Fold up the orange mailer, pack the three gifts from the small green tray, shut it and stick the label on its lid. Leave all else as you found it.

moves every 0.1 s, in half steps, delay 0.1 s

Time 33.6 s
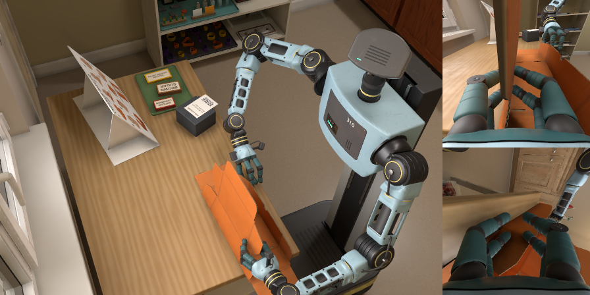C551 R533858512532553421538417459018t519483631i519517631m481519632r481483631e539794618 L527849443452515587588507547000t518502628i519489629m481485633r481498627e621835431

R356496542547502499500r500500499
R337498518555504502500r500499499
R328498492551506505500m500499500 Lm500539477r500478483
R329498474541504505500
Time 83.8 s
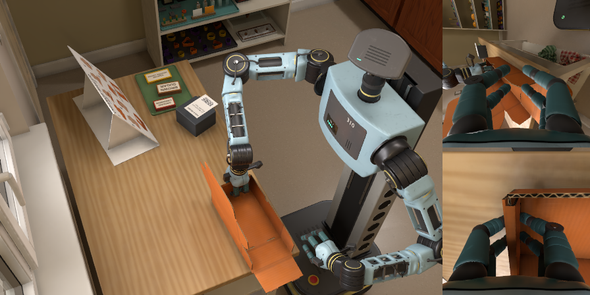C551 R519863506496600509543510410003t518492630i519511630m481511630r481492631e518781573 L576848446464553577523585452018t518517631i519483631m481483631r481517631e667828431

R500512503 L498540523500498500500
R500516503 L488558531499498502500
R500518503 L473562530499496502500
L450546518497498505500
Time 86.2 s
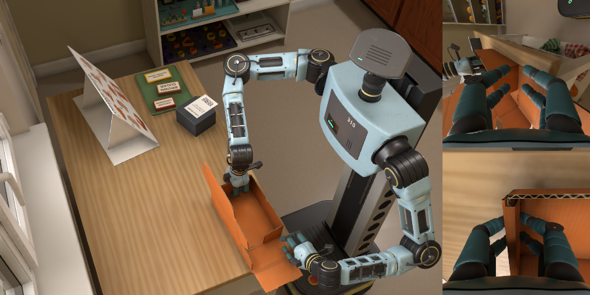C551 R519863506496600509543510410003t518492630i519510630m481511630r481492631e518782572 L561859450461552576522585452018t518517631i519483631m481482631r481517631e655833431

hold
hold
L497500500
L496502499
hold
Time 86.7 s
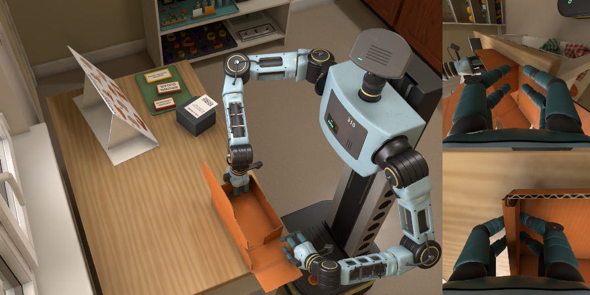C551 R519863506496600509543510410003t518492630i519510630m481511630r481492631e518782572 L561859450461553576522585452018t518517631i519483631m481482631r481517631e655833431

hold
hold
L479498470489500492500
L458494435474502484500
L431492397460502476500
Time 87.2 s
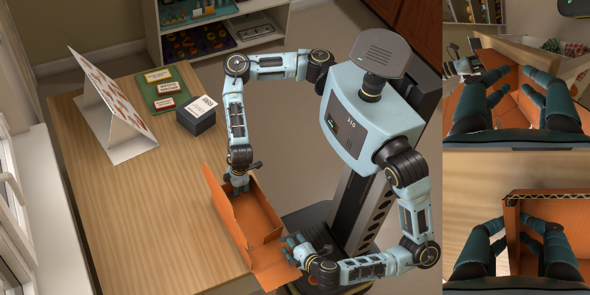C551 R519863506496600509543510410003t518492630i519510630m481511630r481492631e518782572 L560859449461554575522584451018t518517631i519483631m481482631r481517631e654833431

L410490374453502473500
L389492374459500478500e353460441
L372492386470500483500e340458462
L366496412
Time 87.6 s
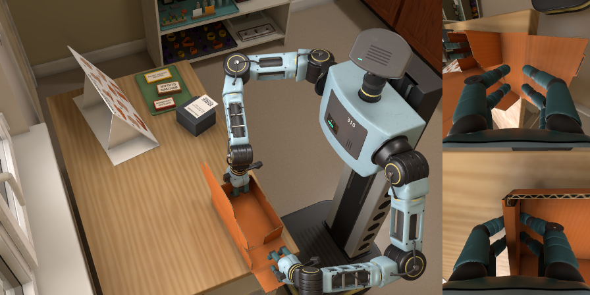C551 R519863506496600509543510410003t518492630i519510630m481511630r481492631e518782572 L548859431471573562531568434018t518517631i519483631m481482631r481517631e636828419

L374496439492500497500
L398500481502498504500
L428502518511498508500
L472504542513498509500
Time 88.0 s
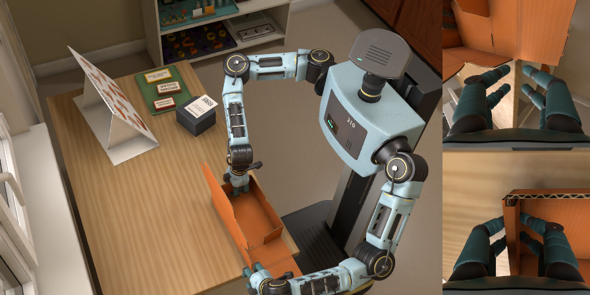C551 R519863506496600509543510410003t518492630i519510630m481511630r481492631e518782572 L528858418474577558534563430018t518517631i519483631m481482631r481517631e612821417

L513504551511498508500
L549502552508500506500
L572500551
L579502554508500503500
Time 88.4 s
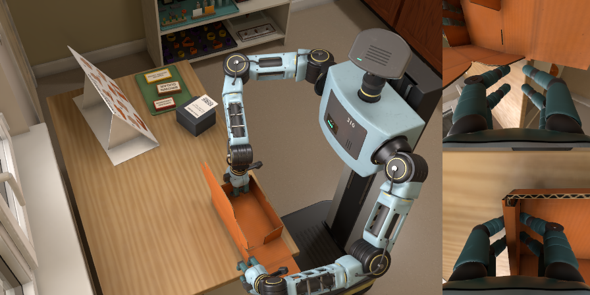C551 R519863506496600509543510410003t518492630i519510630m481511630r481492631e518782572 L527859425470572562531569435018t518517631i519483631m481482631r481517631e614825419

L576502562514500505500
L559506572526500511500
L539508582536502516500
L510508589534500514500
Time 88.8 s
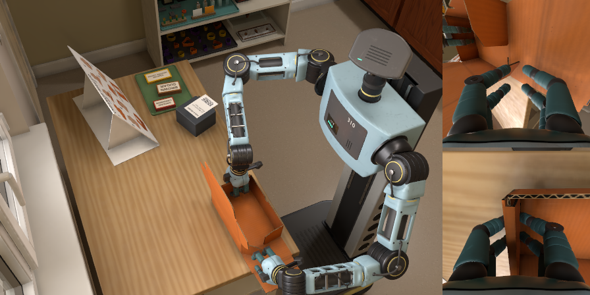C551 R519863506496600509543510410003t518492630i519510630m481511630r481492631e518782572 L539859435467567566529574439017t518517631i519484631m481482631r481517631e629830422

L486506588525498510500
L458502583514492505500
L440500573506486502500
L432500560502484501500
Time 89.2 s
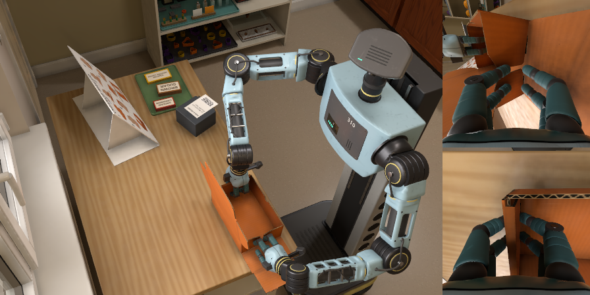C551 R519863506496600509543510410003t518492630i519510630m481511630r481492631e518782572 L538860449462554575524584452017t518517631i519483631m481484631r481517631e632835429

L437500543502482501500
L458500521m500498501
L484500498500496500500
L518500458500508500500m500498501
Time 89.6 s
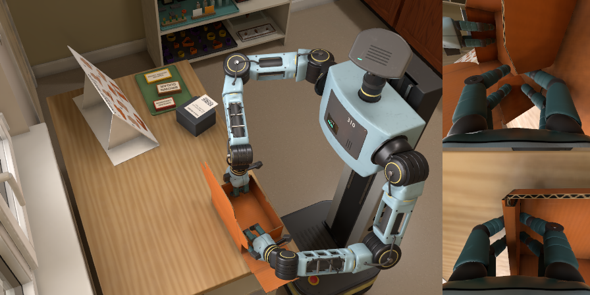C551 R519863506496600509543510410003t518492630i519510630m481511630r481492631e518782572 L528860457456553573528585455018t518517631i519483631m481484631r481517631e627837433

L542500424500516500500
L556500408500518500500
L556498412500516500500
L540500440
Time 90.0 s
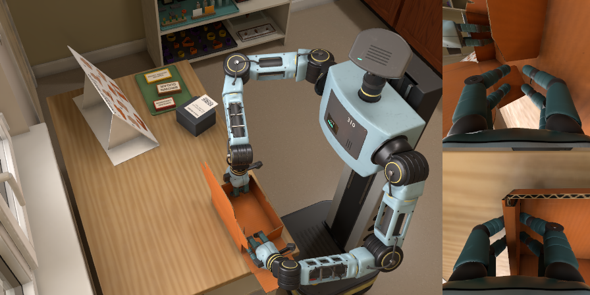C551 R519863506496600509543510410003t518492630i519510630m481511630r481492631e518782572 L533860448460553575525585454018t518517631i519483631m481482632r481517631e628835429

L521500468500506500500m500501500
hold
hold
hold
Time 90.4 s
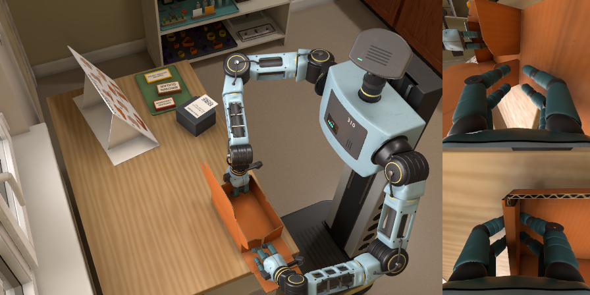C551 R519863506496600509543510410003t518492630i519510630m481511630r481492631e518782572 L538860440463552577523585453018t518517631i519483631m481483632r481517631e629833426

hold
hold
L528496478
L559492452
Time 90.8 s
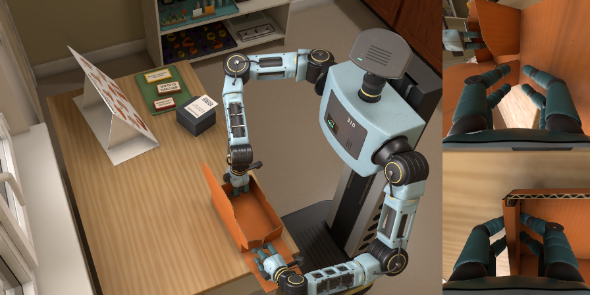C551 R519863506496600509543510410003t518492630i519510630m481511630r481492631e518782572 L538860440463552577523585453018t518517631i519483631m481483631r481517631e629833425

L594488420502500501500
R502516504498500499500 L611488400
R500510507487500493500 L610492387503500502500
R499504509475498487500e504502552 L596496384504500501500
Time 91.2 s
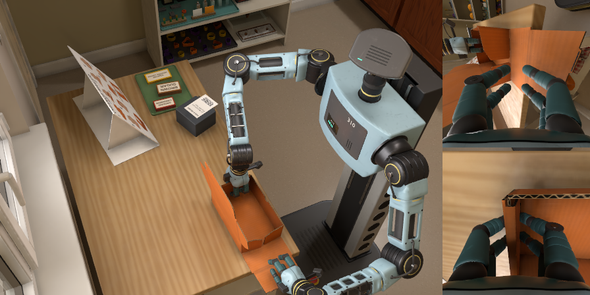C551 R519863506496600508543509410003t518492630i519510630m481511630r481492631e518782572 L553858427463552577522586453018t518517631i519483631m481483631r481517631e639831422

R498502513466498483500 L569500404
R497500515461498482500 L543500433
R497500515461500482500 L523500465
R497500515461500482500t500520489i500466478m500467479r500529480 L509500487500500500500
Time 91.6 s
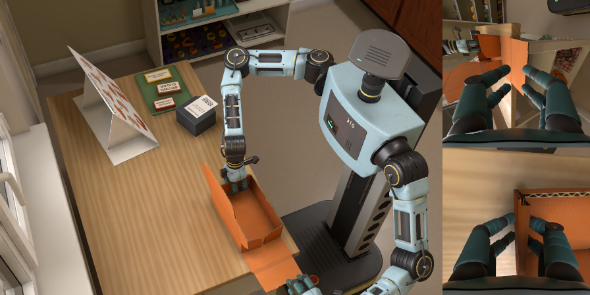C551 R518863507505599491544489411003t518493630i519512631m481512631r481493630e519782582 L563858412462550578522587455018t518517631i519483631m481483631r481517631e644827418

R496500512466500486500 L496500512502500501500
R497500510474500489500 L486502534503500502500
R499500504486500495500 L473502562503500502500
R502498501502500501500 L462504584505500503500
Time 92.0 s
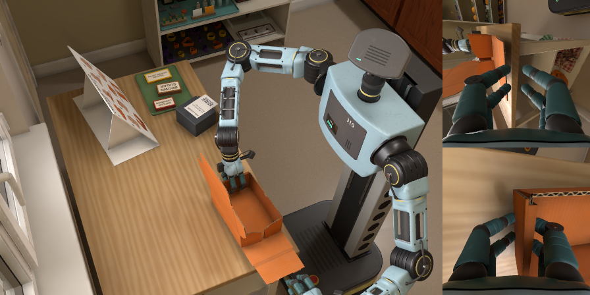C551 R518863508513596474542471414003t518493629i519512631m481512631r481493630e522785593 L563858414462549578522587456018t518517631i519483631m481483631r481517631e644827418

R505498493525500513500i500465477m500466477r500528481 L457504597
R507500490547500524500 L457504597
R509502484566500532500e470474363 L461504588
R509504484575500536500e478474342 L466504574
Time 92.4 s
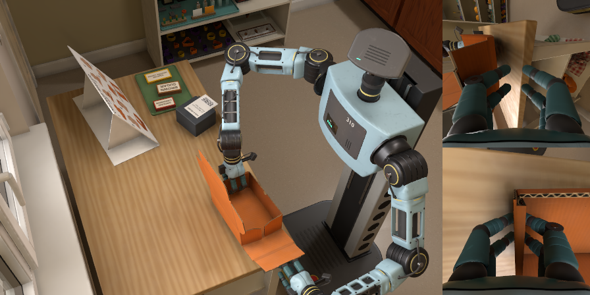C551 R518863507507599487544486411003t518492630i519511631m481511631r481492630e521784589 L556859429461547579521588458017t518517631i519484631m481483631r481517631e643831423

R507508487572500537500i500467478m500468479r500530480e492484339 L471502561
R504510491564500534500t500523487i500469480m500471481e506496354 L475500551i500499501
R503510495550500526500i500471483m500473484e513504386 L480494545
R501510498538502520500e515508414 L481490543
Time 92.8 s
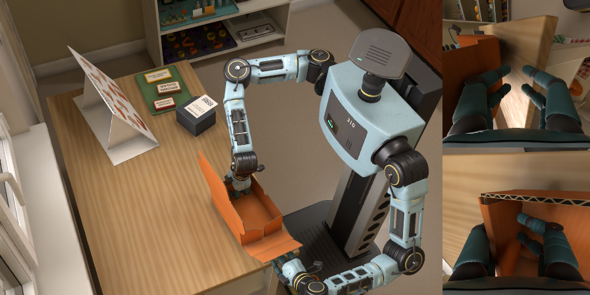C551 R519864506488596525543527414003t518489631i519508629m481508628r481489632e518780565 L551859438461547579520588458017t518517631i519484631m481483631r481517631e642833427

Ri500472483m500474485r500534478 L482484539
R499508504513500507500 L483482537
R499508504505500503500 L486482534i500498500m500499499
L487486528
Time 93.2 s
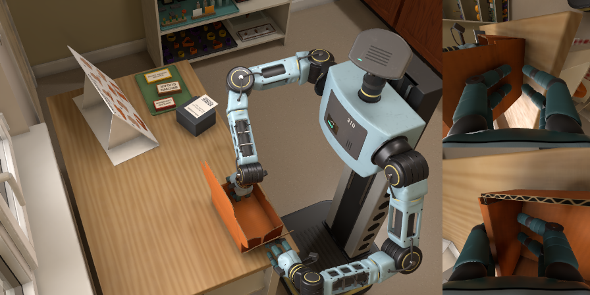C551 R519864505483592536540540418003t518489631i519508629m481508628r481489631e520781555 L548857444461547579520588458016t518517631i519484631m481484631r481517631e641835428

L492490519i500497500m500498500
Li500496500m500497500
Lm500497501
Rt500525486i500473484m500474486r500534477 Li500496501
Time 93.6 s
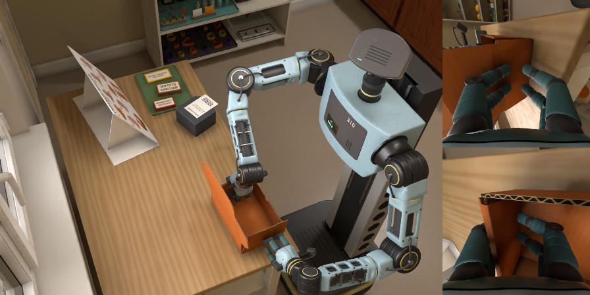C551 R519864505483592536540540418003t518489631i519508629m481508628r481489632e520781555 L547856447461547579520588458017t518517631i519484630m481484630r481517631e640835429

Li500496501
hold
Li500497501
L499496504t500512500i500483501m500484501r500512500
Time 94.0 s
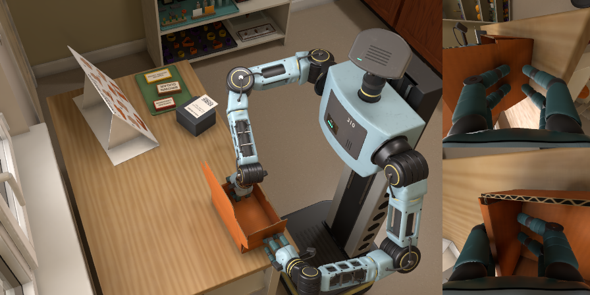C551 R519864505483592536540540418003t518489631i519508629m481508629r481489631e520781555 L547856447461547579520588458018t518517631i519483631m481483631r481517631e640835429

L501490506t500514500i500479500m500480500r500514500
L500484507i500479500m500480500
Rt500526485i500473485m500475486r500535476 L500480507i500484499m500485499
L497480510i500493500m500491499
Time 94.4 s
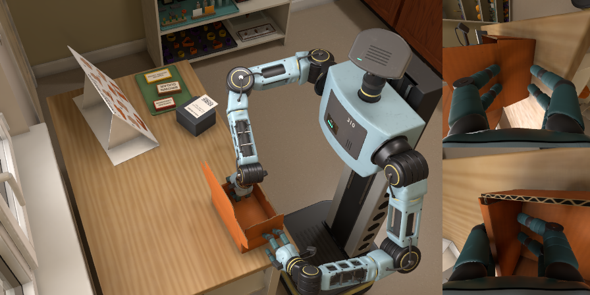C551 R519864505483592536540540418003t518489631i519508629m481508629r481489631e520781555 L547854448461547579520588458049t518530631i519465631m481465631r481530631e640835429

L495482514i500497500m500495499
R498508506499500502500 L492484519i500501500m500499499
R500508507494500498500 L491486523498500499500i500501500m500501500
R499506509489500495500 L490488525495500497500i500502500m500503500
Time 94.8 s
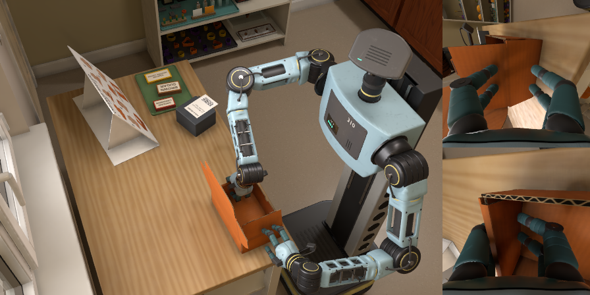C551 R519864505483592535540539417003t518489631i519508629m481508629r481489631e520781555 L546851449461547579520588458051t518531631i519464630m481461630r481531631e640835429

R499506509483500493500 L487490528489500495500i500501501m500504501
R499506509480500490500 L486490530480500490500i500501501m500505501
R499504509475500490500t500526484m500476487r500536474 L486492530467500484500m500505501
R499504509474500489500 L487494528455500477500e463488476
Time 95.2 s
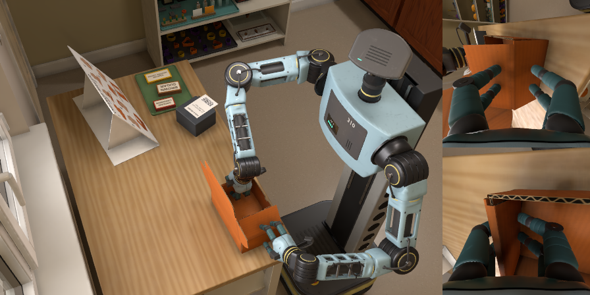C551 R519864506487596527542530414003t518490631i519509629m481509629r481490631e519781560 L544850453463553576523585452046t518531631i519469630m481465631r481531631e638835428

R499504509474500489500 L487498528445500473500m500503500
R500504507477500488500m500473485r500534476 L490504525439500471500i500499501
R500504507480500490500 L491512523435500471500i500501500
R501504506486500492500t500524486i500470482m500472484 L492518521435500471500
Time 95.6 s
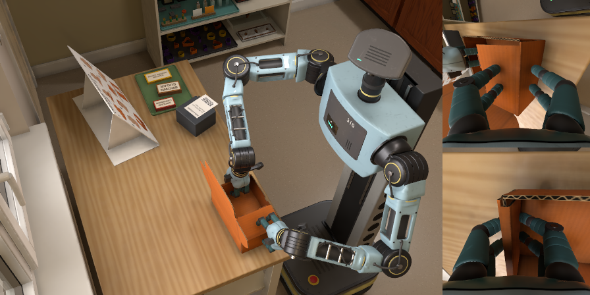C551 R519863506494599513543514411003t518491630i519510630m481510630r481491630e518781570 L543850456473578557534563430048t518531631i519467631m481469631r481531631e631832424

L492522519438500470500
L494524515443500474500i500501500
L495526511450500477500i500501500m500500501e430476502
R500506503500500500500 L497526508460500481500e442474498
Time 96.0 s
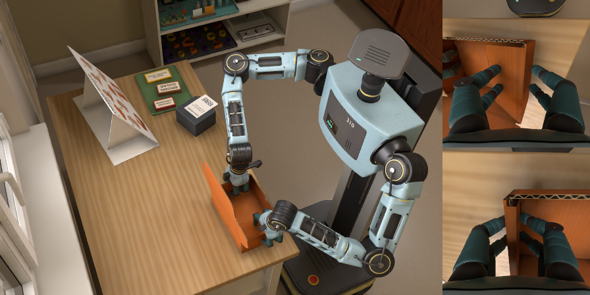C551 R519863506496600508544509410003t518491630i519510630m481510630r481491630e518781574 L542854458487595527542530414047t518531631i519468631m481469631r481531631e619829422

L498526506469500485500e455476495
L499520504478500489500e468482497
hold
Li500502500
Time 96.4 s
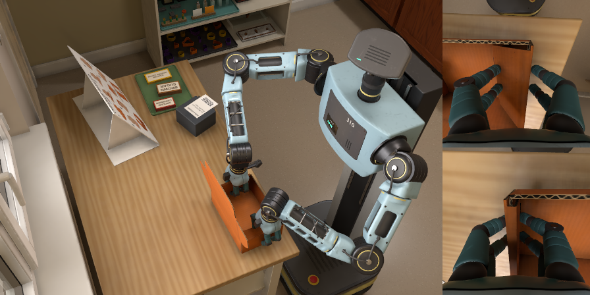C551 R519863506496600507544508410003t518492630i519510630m481510630r481491630e518781574 L541858459495599510544511411047t518531631i519468631m481468632r481531631e611825422

hold
Lm500502500
hold
Lt500495500i500501500r500495500
L503502500497500500500i500500501m500501500
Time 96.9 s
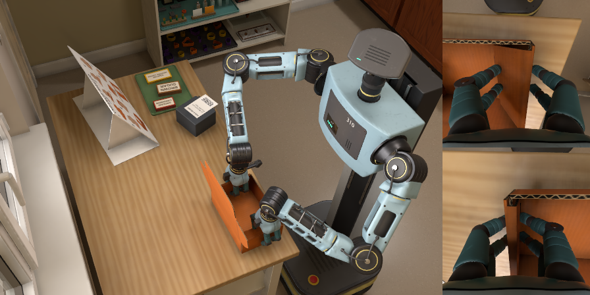C551 R519863506496600507544508410003t518492630i519510630m481510630r481491630e518781574 L541858459496599509544510411046t518531631i519469631m481468632r481531631e610825422

L503502500496500499500t500495500i500499500r500495500e493490493
L502502497492500497500t500495500r500495500e488484489
L502500497491500496500t501500500r500494500e485482487
L502500497491500496500t500501500r500494500
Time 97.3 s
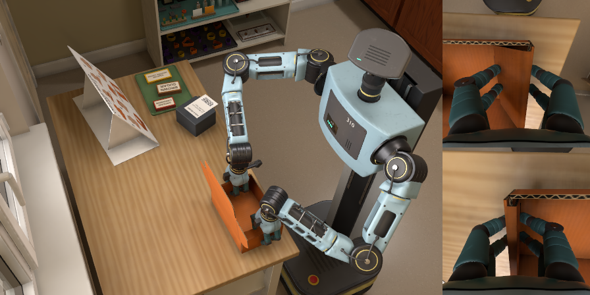C551 R519863506496600508544508410003t518492630i519510630m481510630r481491630e518781574 L542859458496600507544508410042t518526631i519468631m481468632r481526631e609824421

L502500497492500497500t500495499i500508499m500509498r500493498e488482489
L503500495495500497500t500493498i500510498m500511498r500492497e491482489
L505498493495500497500e492480487
L505498493t500496499i500507499r500493498e494486491
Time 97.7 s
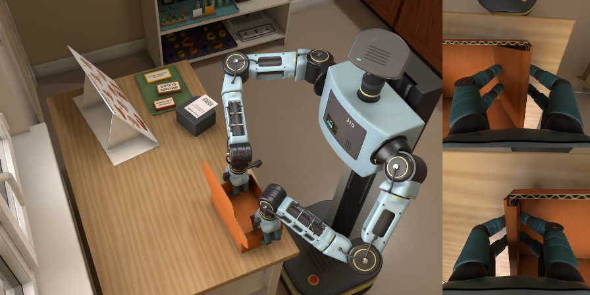C551 R519863506496600507544508410003t518492630i519510630m481510630r481491630e518781574 L542859458498600503544503410035t519522631i519471631m481471631r481522631e607821419

L503498495496500499500t500494499i500508499m500509498r500491498
L503498495t500494499i500510498m500511497r500491497
Lt500494499i500511498m500512497r500490497
L502498497498500499500t500493498i500511497m500512497r500488496
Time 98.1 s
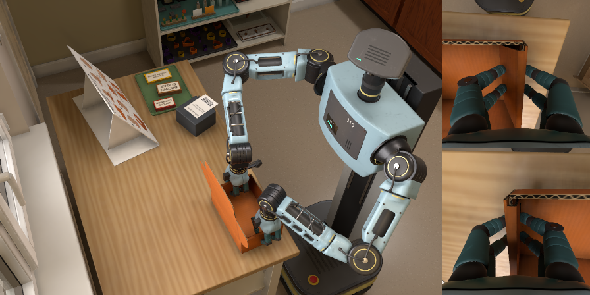C551 R519863506496600507544508410003t518492630i519510630m481510630r481491630e518781574 L542859457499600501544501410024t519517629i519477630m481477630r481517629e607819418

L502498497t500493498i500510497m500511497r500488496
Ri500469481m500471483r500532478 Lt500493498i500511497m500511497r500487496
L502500497t500492498i500513496m500513496r500486495
Lt500492497i500514495m500515495r500486494
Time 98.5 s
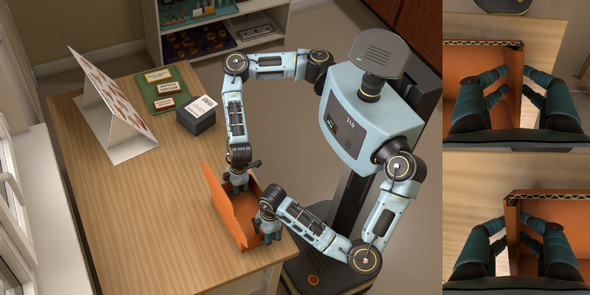C551 R519863506496600507544508410003t518492630i519510630m481510630r481491630e518781574 L543858456500600500544500410017t519514629i519480629m481480629r481513629e607819418

Lt500492497i500515495m500516495r500485493
Lt500491496i500516494m500517494r500484492
Lt500490496i500517494m500518494r500483492
Li500519493m500519493r500482491
Lt500489495i500520492m500520492r500481490
L503498500502500501500t500488494i500521491m500521491r500479489
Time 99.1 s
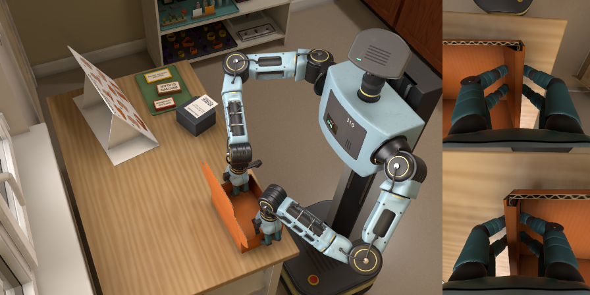C551 R519863506496600507544508410003t518492630i519510630m481510630r481491630e518781574 L543859456500600501544501410016t519513629i519481629m481481630r481513629e607819417

L503498500508500503500t500487494i500522491m500522491r500478489
L502496497513500507500i500523490m500523490r500477488
L502498497519500508500t500486494i500524489m500525489r500477487
L502496497522500511500t500486493i500525488m500526488r500476486
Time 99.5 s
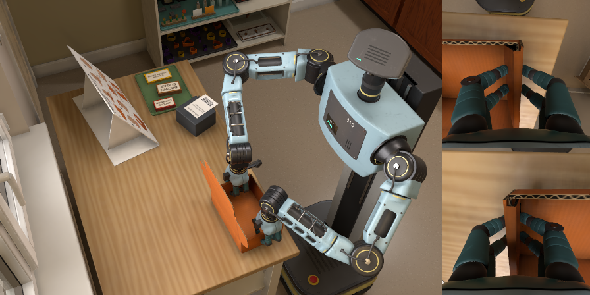C551 R519863506496600507544508410003t518492630i519510630m481510630r481491630e518781574 L543858456498600504544504410015t519512629i519481629m481481629r481512629e609819417

L502496497525500513500t500486493i500526488m500526488r500476486
L503496500523500512500
L502498501522500511500t500489494i500518490m500519490r500478487
L500498500517500507500t500489495i500519490
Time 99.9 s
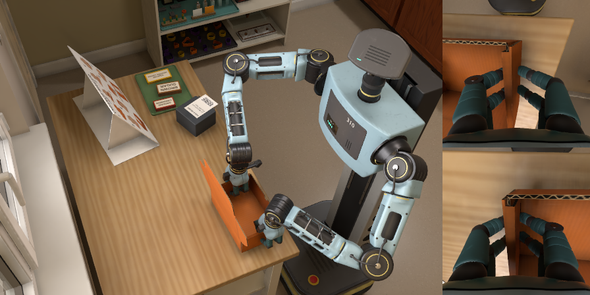C551 R518863507496600507544508410003t518491630i519510630m481510630r481491630e518781574 L543858455492598516543518412004t519508627i519488628m481488628r481508627e615820414

Lr500479488
hold
L500498503
hold
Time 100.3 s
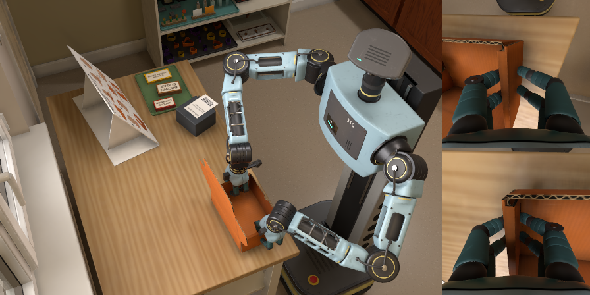C551 R518863507496600507544508410003t518491630i519510630m481510630r481491630e518781574 L543858455489597523543526413004t519508626i519488628m481487628r481507627e618820413

hold
L500502503508500503500
L502506501513500507500
L503510500519500508500
L503510500520500510500i500521489m500521489r500480489
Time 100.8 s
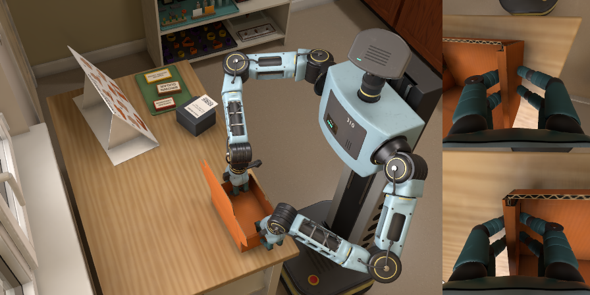C551 R518863507496600507544508410003t518491630i519510630m481510630r481491630e518781574 L543859455487595527542530414004t519507626i519487628m481487628r481507626e619820413

L503514500519500508500
L502516501
L500518503507500505500t500491496i500522487m500522487
L500524503503500502500
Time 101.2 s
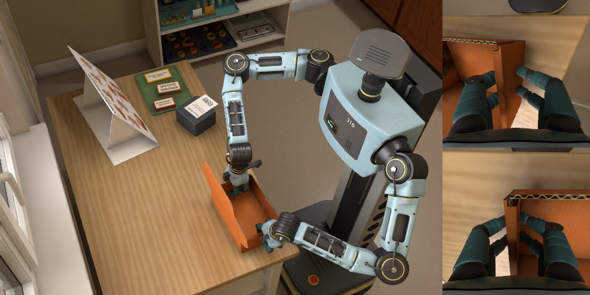C551 R518863507496600508544508410003t518491630i519510630m481510630r481491630e518781574 L543860455483592535541539417004t519507626i519487629m481486629r481506626e624820412

L500526503t500492497m500523487r500483491
Rt501523487i500468480 L499528504503502500500t500492497r500482490
L499526504
L499526504
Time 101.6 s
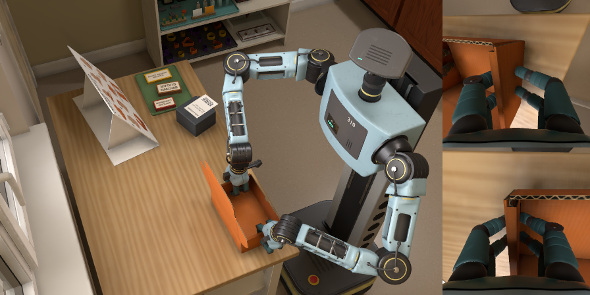C551 R518863507496600508544508410003t518491630i519510630m481510630r481491630e518781574 L543861454481591537540541418003t519504624i519485629m481485629r481504624e626821412

hold
hold
R500504503r500531479 L499518509487500493500i500524488r500485493
R500504503498500499500t500522488i500469481r500531480 L497512510475500487500
R499502504497500498500 L497504515457500477500t500496499i500523488m500524487r500486493
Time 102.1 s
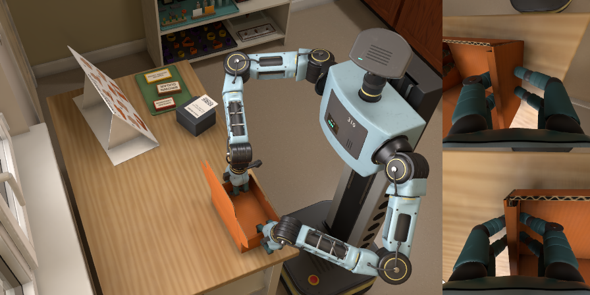C551 R518863507496600508544509410003t519491630i519510630m481510630r481491630e518781574 L543861454482591536540541418003t519503624i519484629m481485629r481503623e625821412

R498498506i500470481m500472484r500530480 L496496516444500472500
R495492504496500499500 L491486516442500471500i500522489m500522488r500486493
R492486501496500499500 L489478512449500475500e403478529
R488476496 L485470504464500484500t500492497i500519490m500520490r500483491e423464514
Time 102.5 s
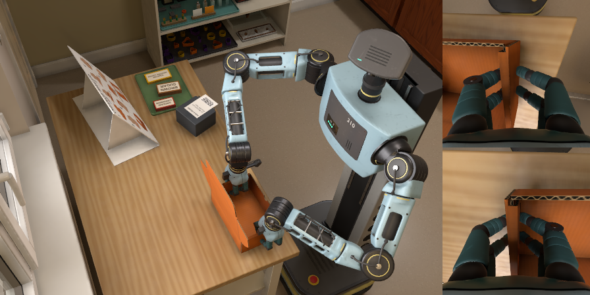C551 R518863507497600506544507410003t519491630i519510630m481510630r481491630e518781575 L543860455495599512544513411004t519506626i519486628m481486628r481506625e613820415

R486470492 L485464497479500492500t500491496i500518491m500518491r500481489e444456499
R487470491 L487466493e464458492
R489476492 L490474493e476468493
R493484495 L493484495498500499500e485478494
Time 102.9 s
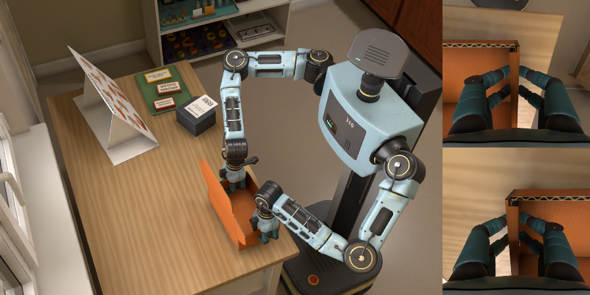C551 R515859506498600505544505410003t519491630i519510630m481510630r481491630e518780576 L540855455502600496544496410004t519507627i519487628m481487628r481507627e603814416

Li500517492m500517492
Rt500521488i500470482m500473484r500529481
L502498501
hold
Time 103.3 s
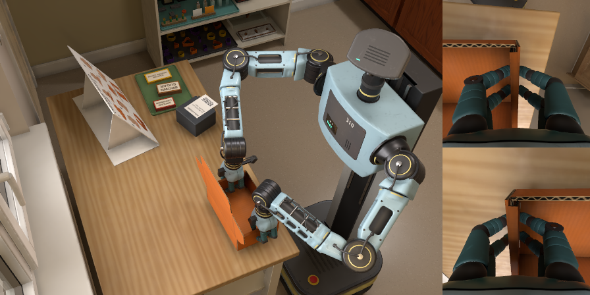C551 R514858506498600505544505410003t518491630i519510630m481511630r481491630e518779576 L539854454502600496544495410004t519507627i519487628m481487628r481507627e601812415

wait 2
B500499500
Li500516492r500480487 B501493500
B501481499
B502466498
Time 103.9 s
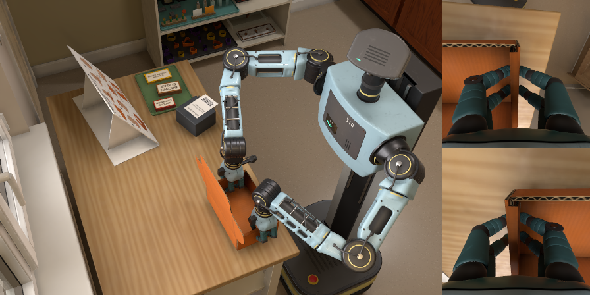C551 R514857507497600505544506410003t518491630i519510630m481511630r481491630e518779577 L539854455502600496544496410004t519507627i519487628m481487628r481507626e601812416

R499500509498500499500 Lt500490495 B503453498
B504443498
B505438497
B505436497
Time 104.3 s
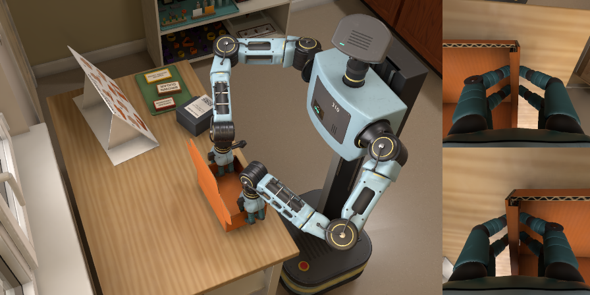C551 R504858526498600505543505410003t518491630i519510630m481511630r481491630e510779593 L529853474502600496544495410004t519507627i519487628m481487628r481507626e592812432

B505438497
B504443497
Lt500490494i500515493m500516493r500479487 B503452497
B502463498
